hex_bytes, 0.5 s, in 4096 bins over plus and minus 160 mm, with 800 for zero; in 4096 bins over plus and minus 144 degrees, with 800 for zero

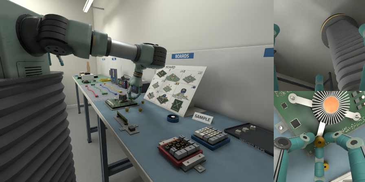R -39 247 894, -28 96 8, 51 7 86, 20, tips 0 -18 146, 16 9 146, -15 9 146. L -554 17 861, 0 100 0, 100 0 -1, 142, tips 0 82 147, 71 -41 147, -71 -41 147. Base. Camera 300, 0 22 97, 100 1 0

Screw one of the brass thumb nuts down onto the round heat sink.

804802814804802A63FCA8008547E17967C27CD8627C07CB800800800800800800000800800800800800800800800800800800800
